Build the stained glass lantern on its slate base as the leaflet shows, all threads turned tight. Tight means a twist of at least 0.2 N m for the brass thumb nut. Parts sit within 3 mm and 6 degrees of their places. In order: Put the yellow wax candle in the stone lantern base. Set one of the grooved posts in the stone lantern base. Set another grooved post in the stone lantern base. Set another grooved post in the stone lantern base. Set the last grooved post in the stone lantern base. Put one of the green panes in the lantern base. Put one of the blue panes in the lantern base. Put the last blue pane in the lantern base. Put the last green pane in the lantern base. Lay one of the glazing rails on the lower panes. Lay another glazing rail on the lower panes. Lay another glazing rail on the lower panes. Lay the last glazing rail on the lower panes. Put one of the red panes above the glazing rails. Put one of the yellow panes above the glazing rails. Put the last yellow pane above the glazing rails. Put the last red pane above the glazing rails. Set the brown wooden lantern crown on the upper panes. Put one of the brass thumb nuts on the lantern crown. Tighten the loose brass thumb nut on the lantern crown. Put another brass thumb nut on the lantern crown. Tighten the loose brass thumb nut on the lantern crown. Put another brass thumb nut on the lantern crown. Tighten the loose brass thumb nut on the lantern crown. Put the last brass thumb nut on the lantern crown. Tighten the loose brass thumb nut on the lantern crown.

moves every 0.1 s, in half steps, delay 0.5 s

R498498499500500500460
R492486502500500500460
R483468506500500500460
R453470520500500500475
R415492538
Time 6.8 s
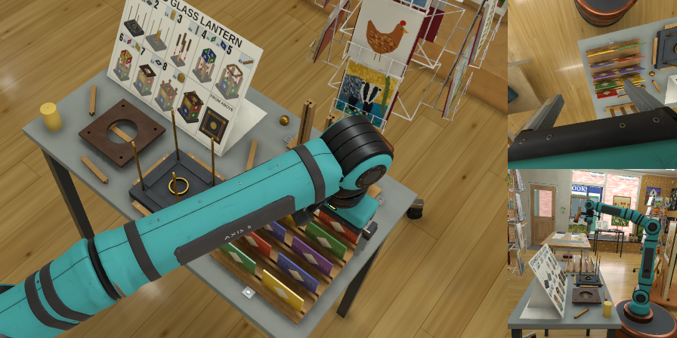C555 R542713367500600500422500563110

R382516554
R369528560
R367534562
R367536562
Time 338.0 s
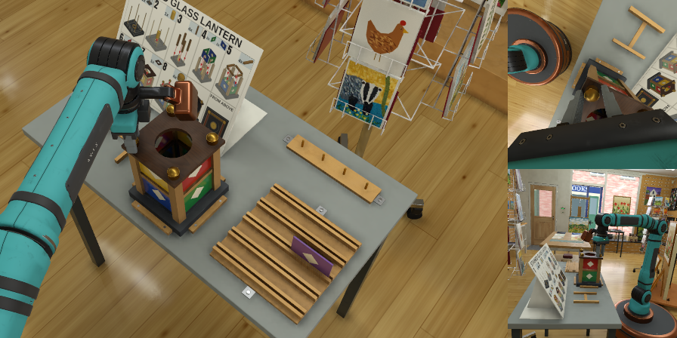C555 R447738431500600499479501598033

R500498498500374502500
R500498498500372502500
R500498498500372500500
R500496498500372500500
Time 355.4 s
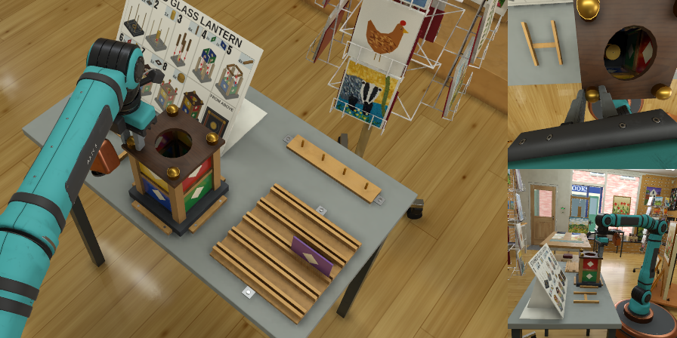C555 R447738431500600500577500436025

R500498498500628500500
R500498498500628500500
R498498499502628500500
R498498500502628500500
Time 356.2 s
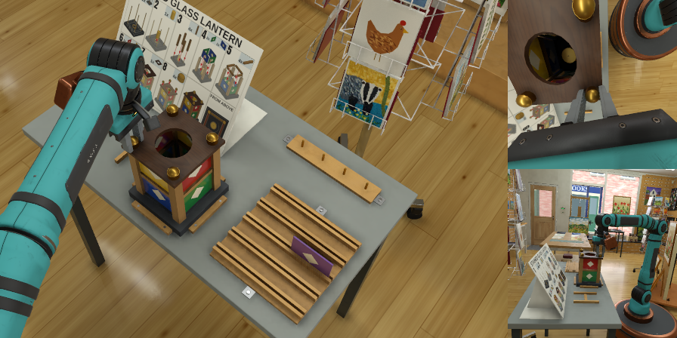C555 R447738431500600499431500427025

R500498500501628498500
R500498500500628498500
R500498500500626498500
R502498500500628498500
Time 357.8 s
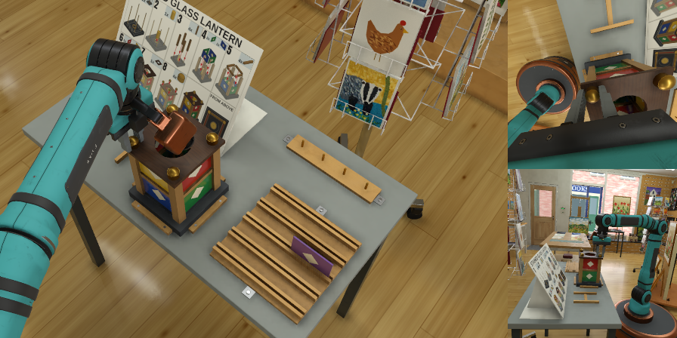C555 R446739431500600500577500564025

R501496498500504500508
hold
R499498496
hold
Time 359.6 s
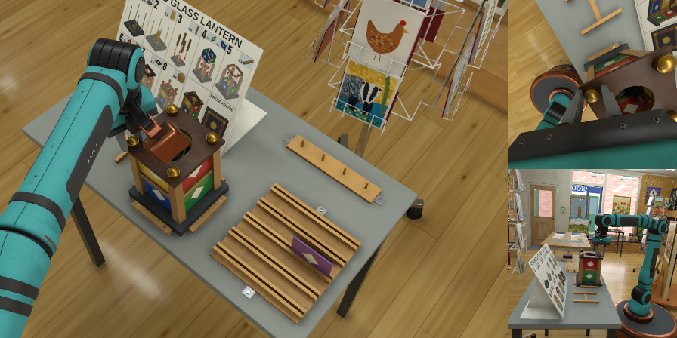C555 R447739431499600500567501575033

R500498498502376500500
R500498498502376500500
R500498498500376500500
R500498498500374500500
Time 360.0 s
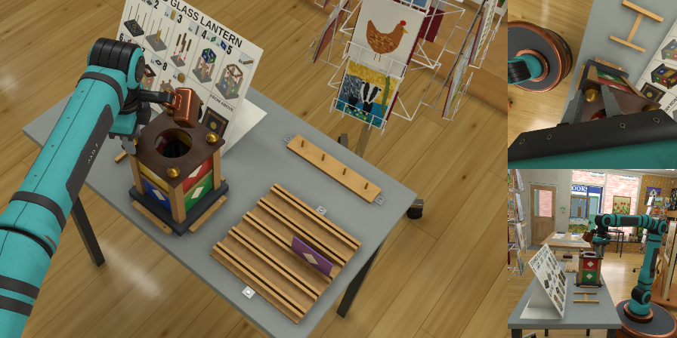C555 R447738431500600500493500600033

R501498498500374500500
R501498498500382500500
R500498498500420500500
R500498498
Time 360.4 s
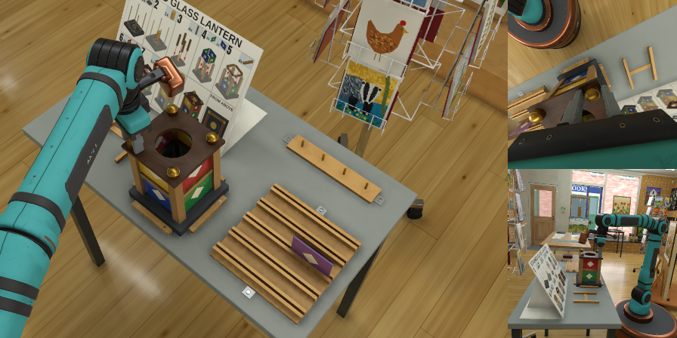C555 R446738431500600500424500565033

R500498498500492502500
hold
hold
R500496498500500500467
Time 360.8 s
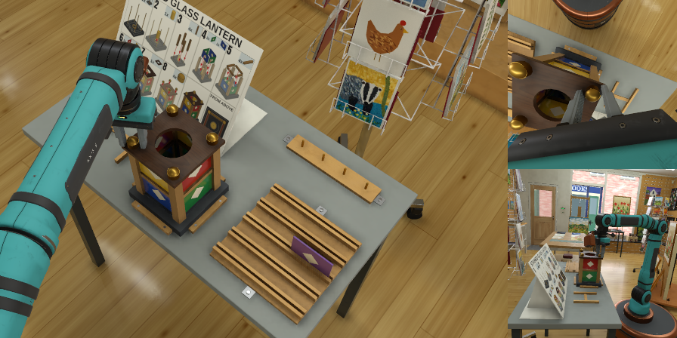C555 R447739431501600500400501498033

hold
hold
hold
hold
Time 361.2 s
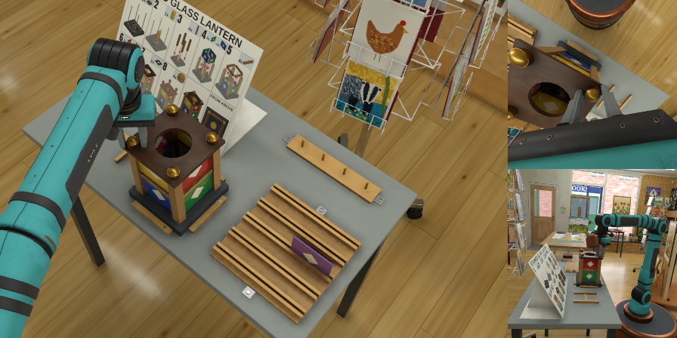C555 R447739431500600500400500494033

hold
R500498498502546500500
R500498498502592500500
R500498498500624500500
R500498498500628500500
R500498498500628500500
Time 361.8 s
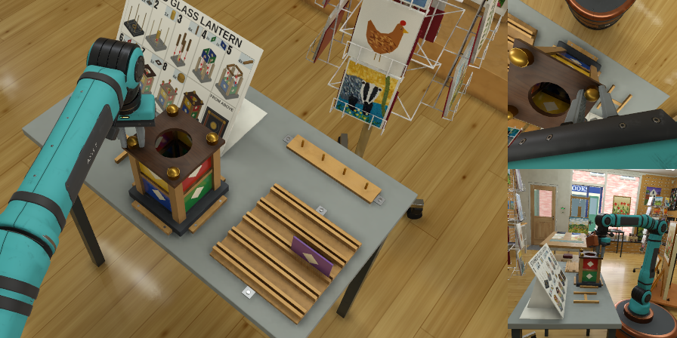C555 R447738431500600500400500494025

R500498498500628500500
R500498498500628498500
R500498498500626498500
R500498498500616500500
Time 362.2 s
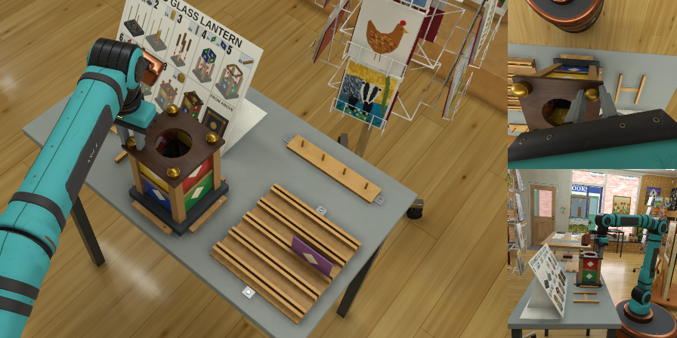C555 R447738431500600500417500556025

R500498498500602500500
R500498498500594500500
R500498498500590500500
R500498498500590500500
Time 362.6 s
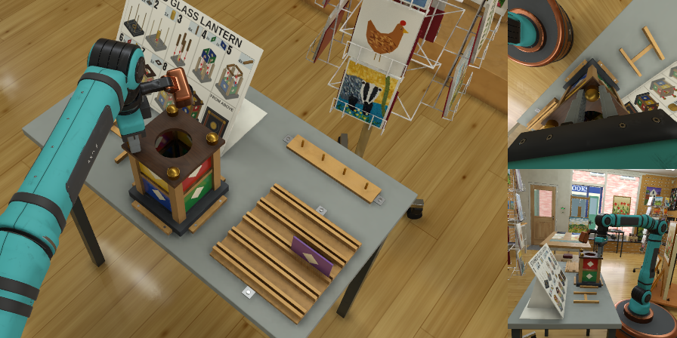C555 R447738431500600500485500599025

R500498498500586500500
R500498500500560500500
hold
hold
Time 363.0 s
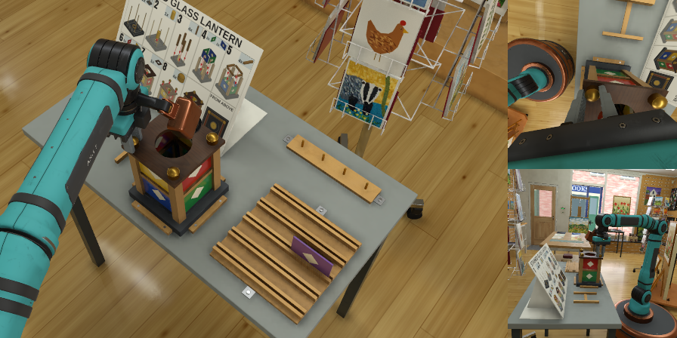C555 R447739431500600500546500589025

R500498500500500500500
hold
hold
R500498498500528500500
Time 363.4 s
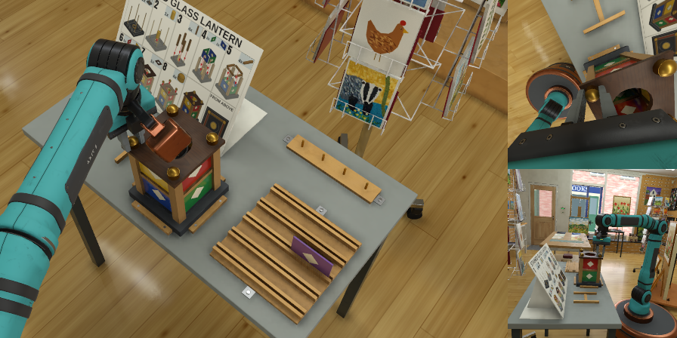C555 R447739431500600500577500563024

R500498498500552500500
R500498498500550500500
hold
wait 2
R500498498500518500500
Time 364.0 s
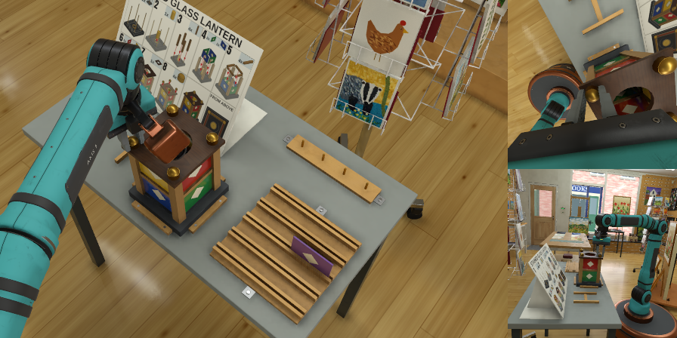C555 R447739431500600500583500556024

R500498498500530500500
R500498498500528500500
hold
R500498498500506500500
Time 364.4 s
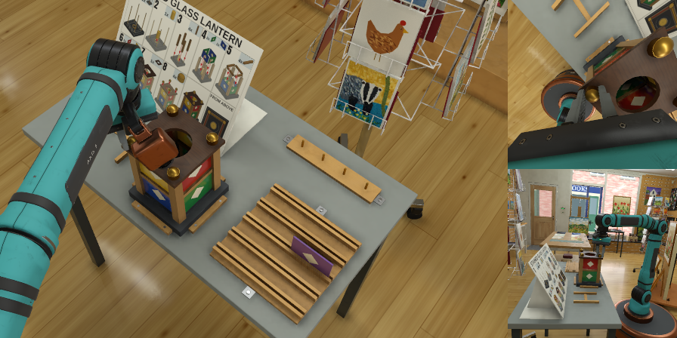C555 R447739431500600500591500542024

hold
hold
R500498498500530500500
R500498498500556500500
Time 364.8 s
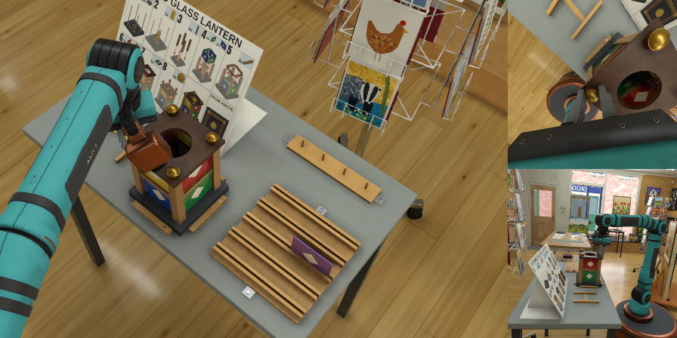C555 R447739431500600500596500530025

R501498498500552500500
hold
hold
hold
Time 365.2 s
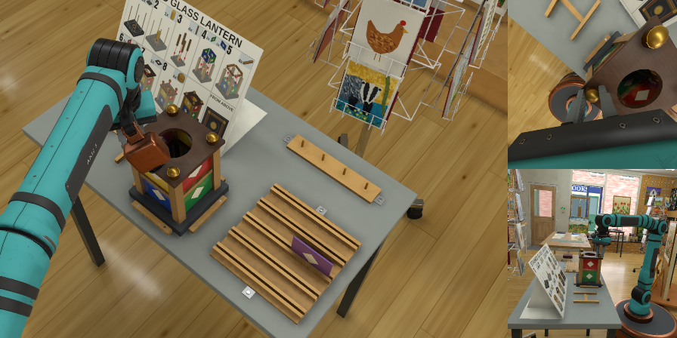C555 R447739431500600500596500528025

R500498498502500500510
R500498498502500500508
hold
hold
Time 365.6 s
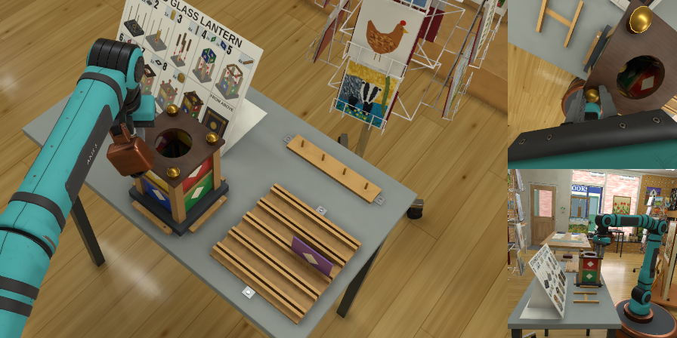C555 R447739431500600500600500503025

hold
hold
R500478498
R499458496
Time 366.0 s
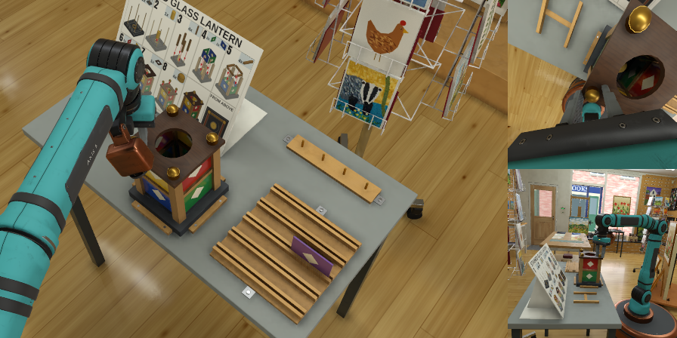C555 R447739431500600500600500503033

R498430482
R493414463500500500537
R485412434
R482424418
R483444422
R487460441
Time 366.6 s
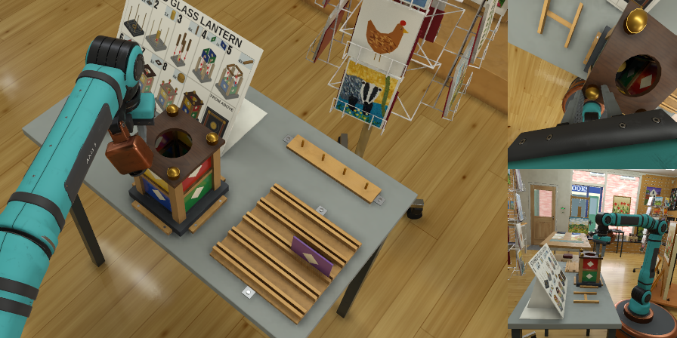C555 R447734431500600500600500503033

R492478469
R497490486
hold
hold
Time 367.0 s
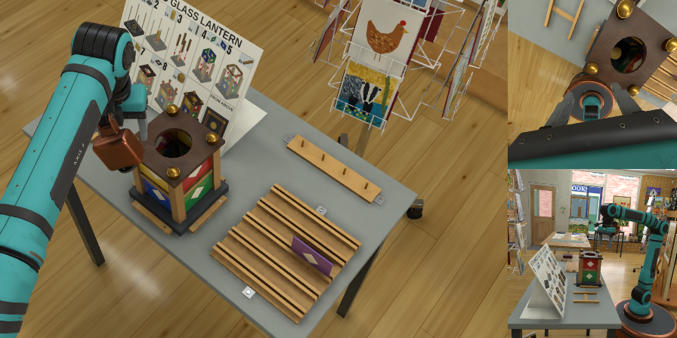C555 R444720419500600500600500503070

hold
hold
hold
hold
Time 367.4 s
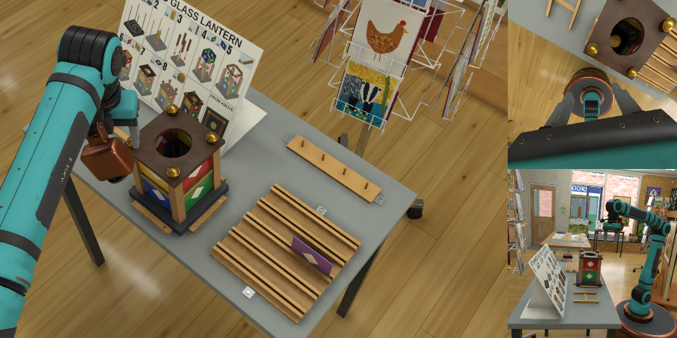C555 R443716414500600500600500503070

hold
hold
hold
hold
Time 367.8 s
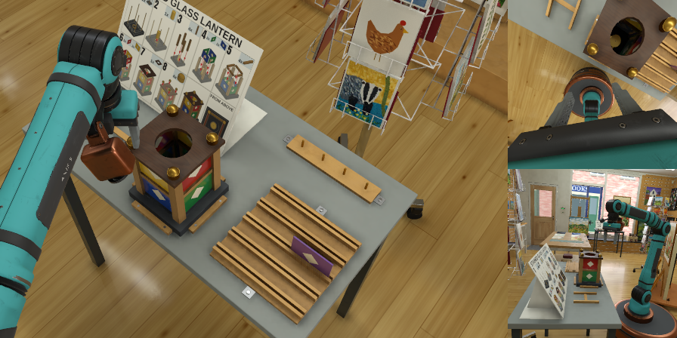C555 R443716414500600500600500503070

hold
hold
hold
hold
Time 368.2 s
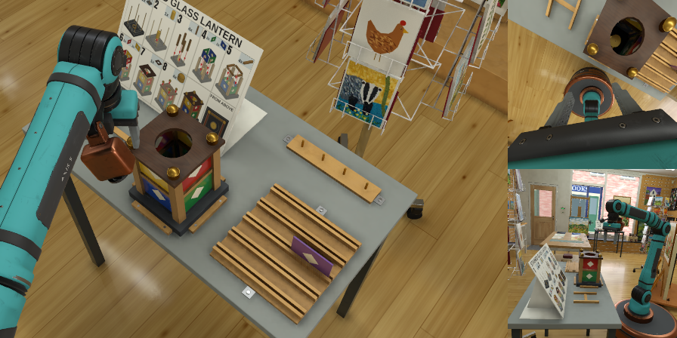C555 R443716414500600500600500503070

done
